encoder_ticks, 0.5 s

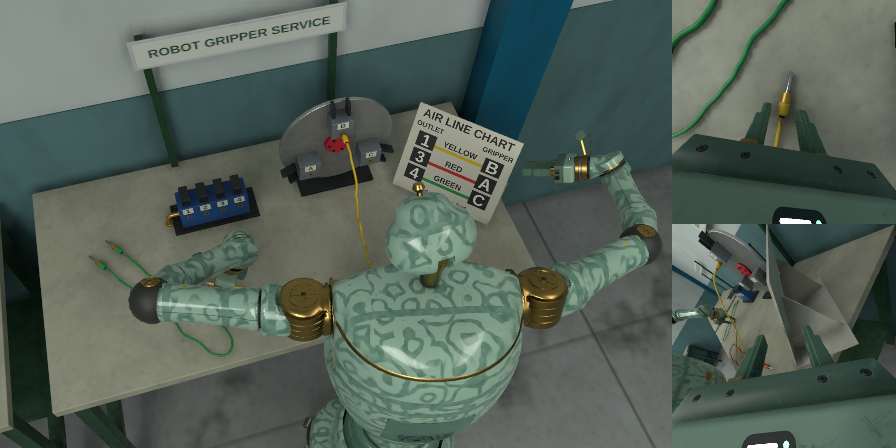R joints 77 67 -86 65 -42 83 -92, 541 -379 179, 30 88 -36, 73 -45 -50, 50. L joints 88 86 -116 127 76 -89 157, 322 454 27, 8 33 -94, 98 -22 1, 36. Torso joints 325. Base. Camera -507 252 1647, 52 -6 -85, -7 -100 3
2929,2816,1069,2782,1572,2995,1006,50,3051,3025,731,3492,2908,1035,3832,36,325,0,0,2048

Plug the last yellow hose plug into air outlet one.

2930,2815,1069,2783,1571,2993,1008,50,3028,3014,721,3460,2874,1080,3817,36,325,0,0,2048
